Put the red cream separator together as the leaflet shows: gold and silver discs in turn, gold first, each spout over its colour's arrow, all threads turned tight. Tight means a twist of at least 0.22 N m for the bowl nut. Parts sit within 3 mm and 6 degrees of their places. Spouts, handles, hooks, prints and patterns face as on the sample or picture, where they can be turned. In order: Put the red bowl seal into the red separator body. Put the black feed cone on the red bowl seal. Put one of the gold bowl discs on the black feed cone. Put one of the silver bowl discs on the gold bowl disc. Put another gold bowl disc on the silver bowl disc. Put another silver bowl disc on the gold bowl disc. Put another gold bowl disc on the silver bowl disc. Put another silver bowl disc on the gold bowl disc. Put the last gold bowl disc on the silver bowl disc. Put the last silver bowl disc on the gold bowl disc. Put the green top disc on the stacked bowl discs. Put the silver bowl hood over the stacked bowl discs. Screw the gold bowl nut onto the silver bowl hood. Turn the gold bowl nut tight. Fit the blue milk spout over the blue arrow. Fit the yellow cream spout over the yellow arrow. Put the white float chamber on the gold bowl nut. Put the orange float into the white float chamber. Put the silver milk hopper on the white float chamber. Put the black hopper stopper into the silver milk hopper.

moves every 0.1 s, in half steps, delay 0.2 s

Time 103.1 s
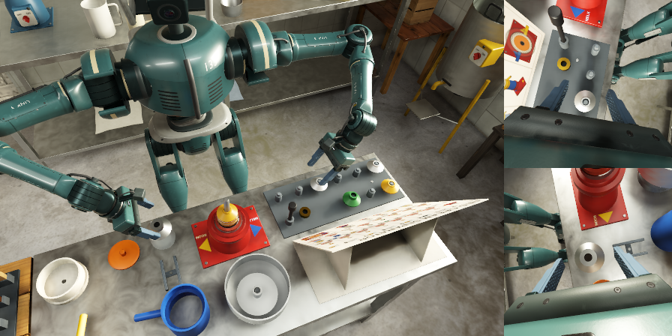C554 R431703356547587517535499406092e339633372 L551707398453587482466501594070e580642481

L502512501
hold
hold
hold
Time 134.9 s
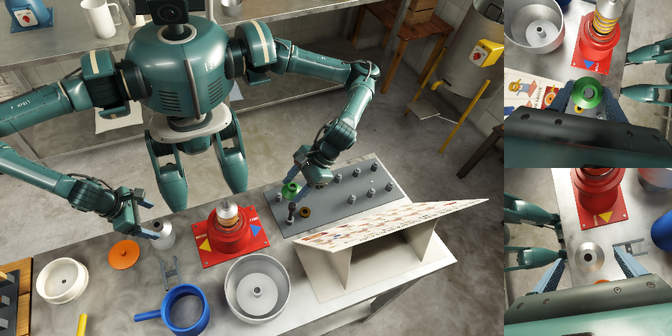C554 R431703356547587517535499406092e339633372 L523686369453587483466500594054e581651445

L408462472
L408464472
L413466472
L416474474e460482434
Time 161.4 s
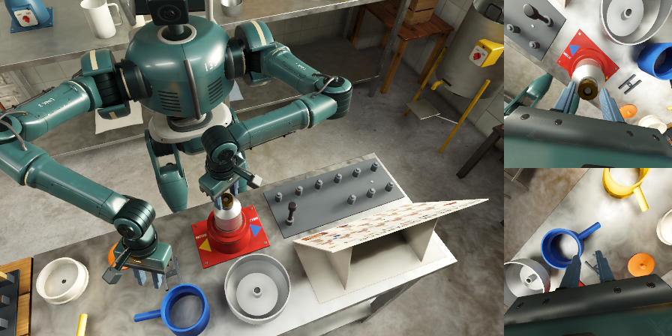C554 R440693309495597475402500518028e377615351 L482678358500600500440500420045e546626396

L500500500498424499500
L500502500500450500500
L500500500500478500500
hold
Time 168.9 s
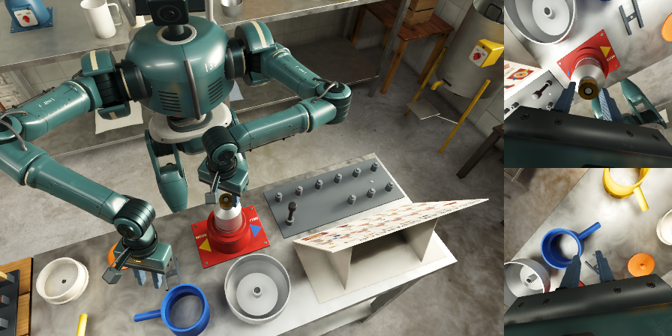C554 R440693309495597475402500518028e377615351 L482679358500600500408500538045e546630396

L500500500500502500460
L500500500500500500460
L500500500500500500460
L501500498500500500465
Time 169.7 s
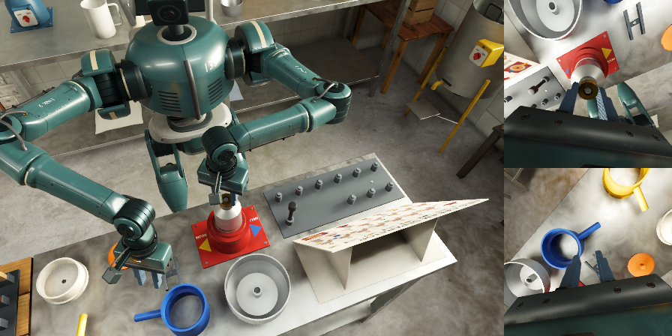C554 R440693309495597475402500518028e377615351 L482679358500600500406500534035e546630396

L501504498502596501500
L501504498502608501500
L501504498502610501500
L500504500503608499500
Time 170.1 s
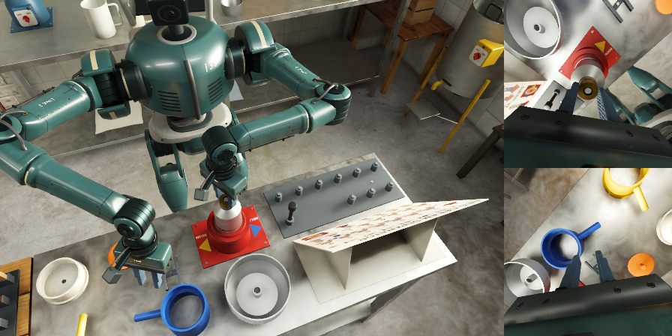C554 R440693309495597475402500518028e377615351 L482679358500600500440500580034e546632396

L500502500503608499500
L500502500503610499500
L500502500504610501500
L500502500504608501500
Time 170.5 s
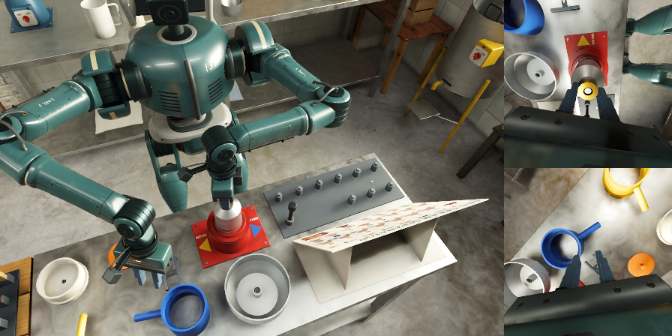C554 R440693309495597475402500518028e377615351 L482679358500600499519501598034e546634395

L500502500503604499500
L500502500501578498500
L500502500501554498500
L500502500502544501500
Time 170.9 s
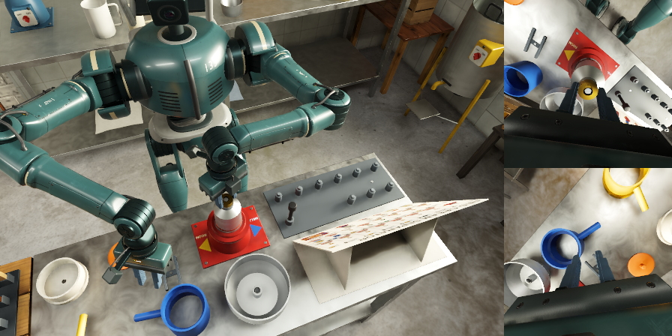C554 R440693309495597475402500518028e377615351 L482679358500600500578500563035e546635395

L500502500502538501500
L500502500500522500500
hold
L500502500500502500500
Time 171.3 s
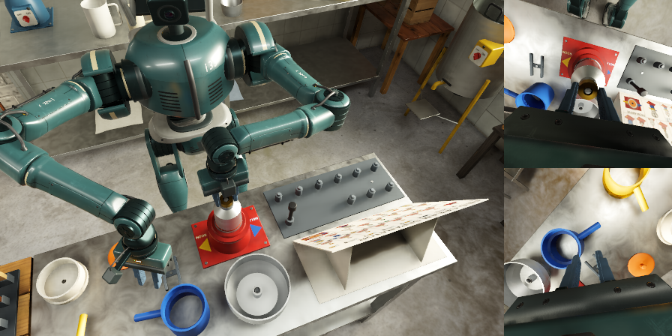C554 R440693309495597475402500518028e377615351 L482679358500600500594500533035e546635395

hold
hold
L500502500500512500500
L500502500500522500500
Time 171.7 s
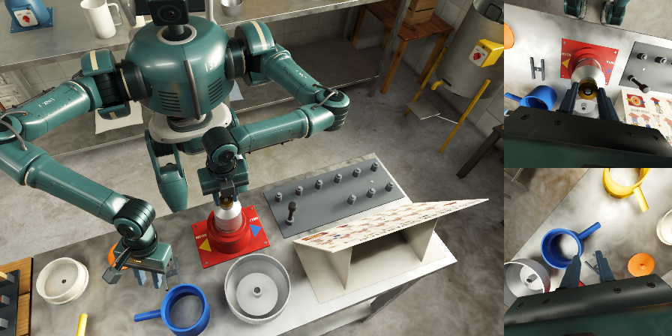C554 R440693309495597475402500518028e377615351 L482679358500600500596500529034e546635395

L500500500501518498500
L500500500501510498500
hold
hold
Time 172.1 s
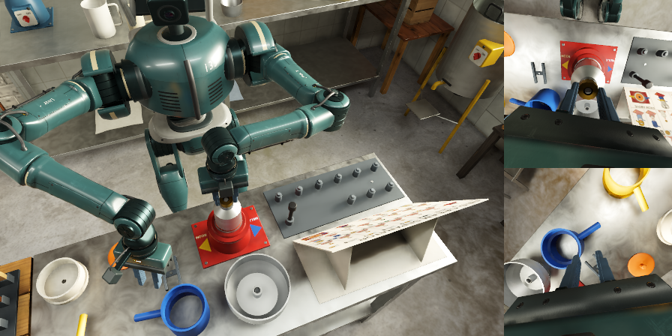C554 R440693309495597475402500518028e377615351 L482679357500600500598500521034e546636395

L501500503500504500511
hold
L500500500
hold
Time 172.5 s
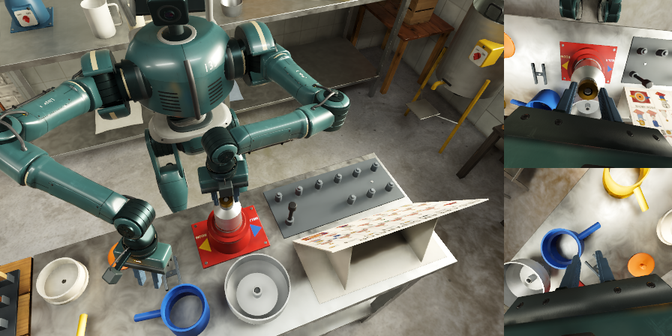C554 R440693309495597475402500518028e377615351 L482679358500600500598500520044e546636395

R504498498 L501494498
R512494496 L501480498
R531498490 L504468501500498500500
R554512481 L512464503503490499500
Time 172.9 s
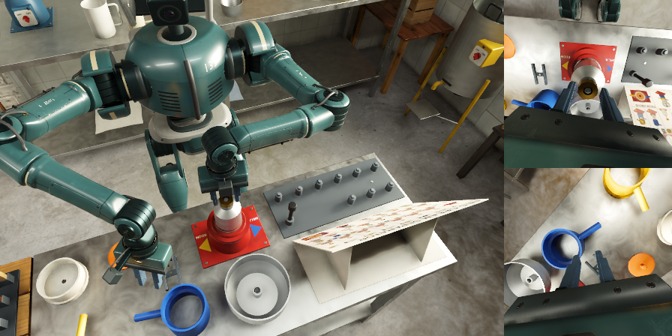C554 R440693309495597475402500518028e378615351 L482678358500600501598500519045e546635395

R571524473 L536474507504476501500
R582532471 L564490512506460502500e547490534
R582534471 L583510517509452504500e562502547
R577532472 L590524517510448507500e567518555
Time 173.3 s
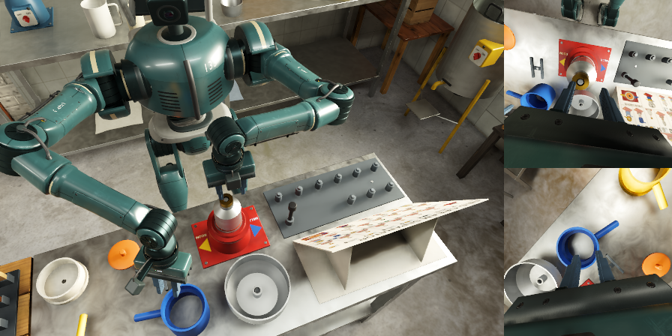C554 R455697303495597475402500518028e394619347 L490672359499600503593500536045e552632399

R562528477 L591532518508446506500e567526562
R542520485 L593536520508448506500
R522508493 L591536518508448506497
R507502497 L591536518507448507500
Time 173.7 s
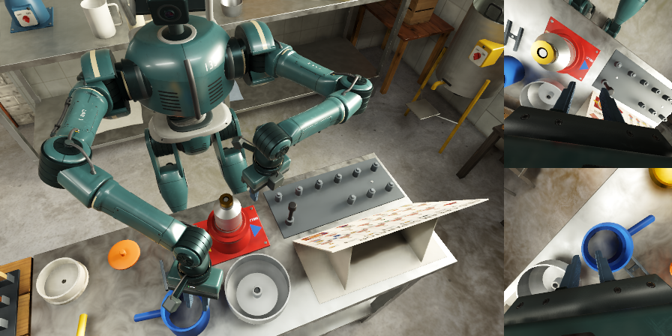C554 R468703298495597475402499518028e407625346 L508677363493599508575500566045e563635409

R501500498 L593536517504450508500
L591536516504450508500
L586536515504450508500
L580532513503454507500
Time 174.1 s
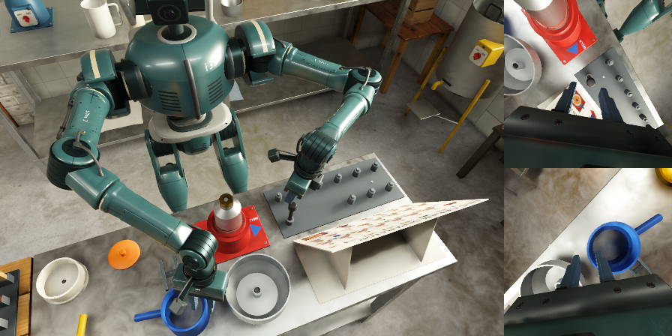C554 R470703298495597474402500518028e410626346 L528685366483598508543500590042e574641424

L570528511501460506500
L548520508501474506500
L525510502501486503500
hold
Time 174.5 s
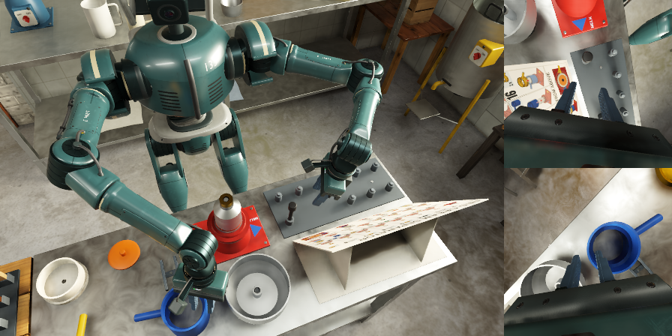C554 R470703298495597474402500518028e410626346 L545692369475597503511500599042e579644438

hold
L500500500
hold
R502506501500498500500
R503518502500494500500
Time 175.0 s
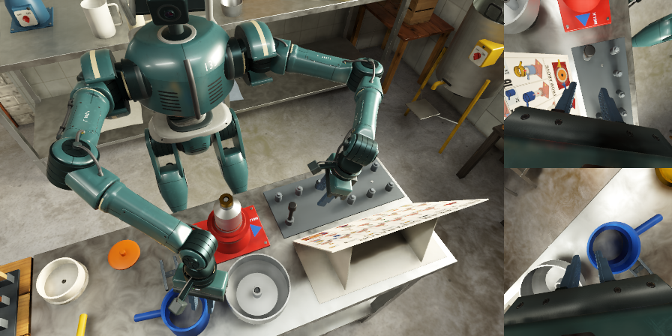C554 R470703298495597474402500518028e410626346 L547693369474597502508500600042e580645440

R503532502500492500500
R502542501
R500542500500498500500
R500530500
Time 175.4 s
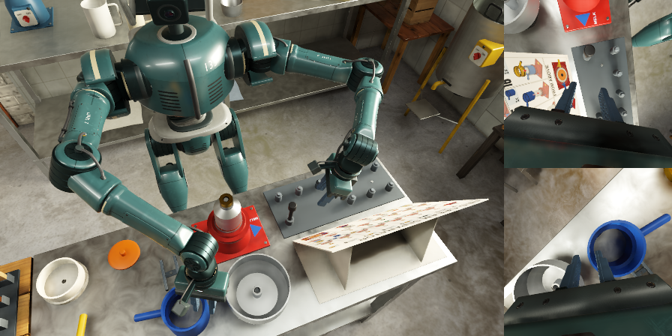C554 R470708298496597474401500514028e411628346 L547693369474597502508500600042e580645440

R500518500500500500472
R500508500
R500504500
hold
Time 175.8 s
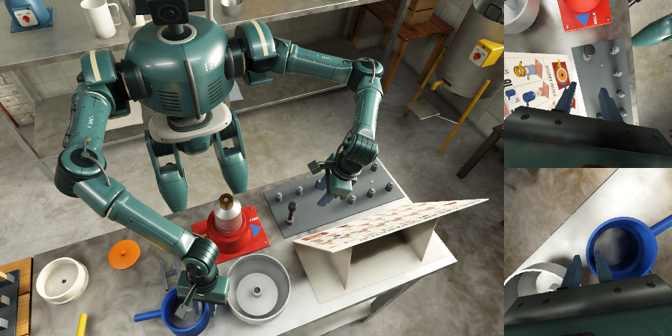C554 R470714298496597474401500514016e412632346 L547693369474597502508500600042e580645440

hold
hold
hold
hold
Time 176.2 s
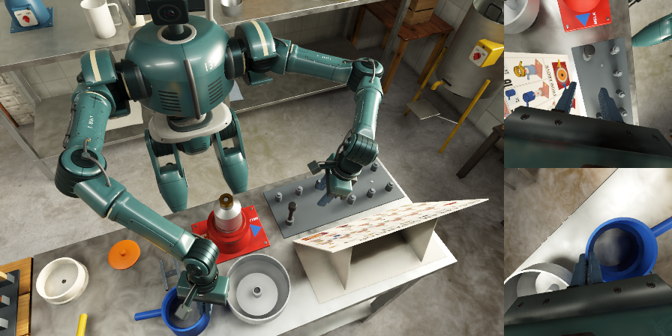C554 R470714298496597474401500514004e412633346 L547693369474597502508500600042e580645440

R502486501500496500500
R502468501500490500500
R501438503500478500500
R502414508500462500500
R502406516500448500500
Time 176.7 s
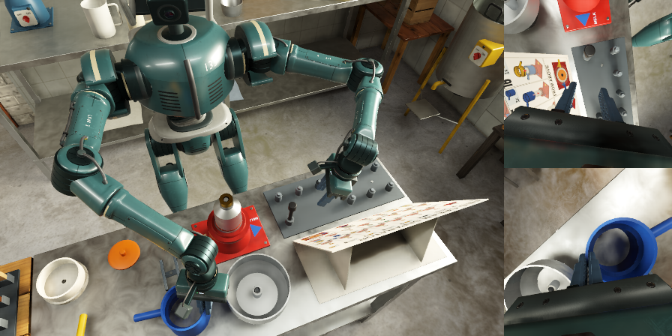C554 R471710298498597474400500508004e411631346 L547693369474597502508500600042e580645440

R501412523502442501500e458450508
R501422527502442501500
R503428531500440500500
R502438533500440500500
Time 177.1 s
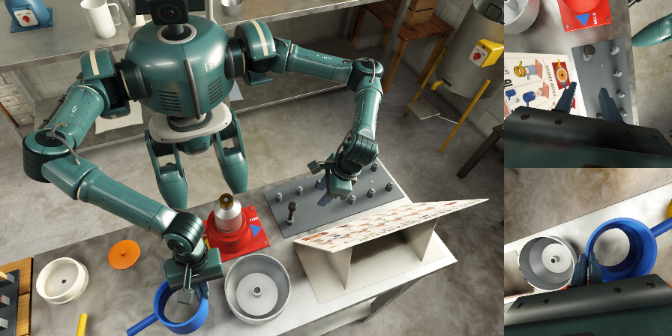C554 R471690302508597476405500468004e402620347 L547693369474597502508500600042e580645440

R501444534500440500500
R501450537499440502500
R502454540499440502500
R501456542500440500500
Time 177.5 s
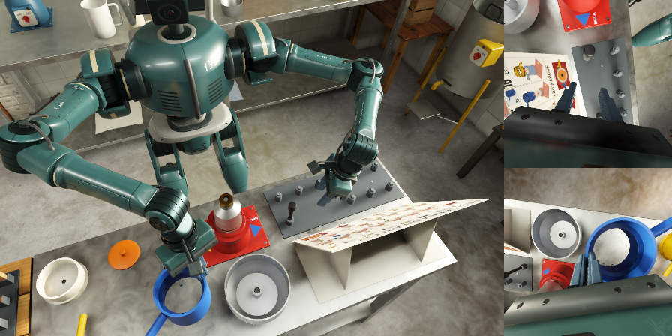C554 R472677310519597482429501429004e393615348 L547693369474597502508500600042e580644440

R501460542502440501500
R500464543502438501500
R499466545500440500500
R499468545500440500500
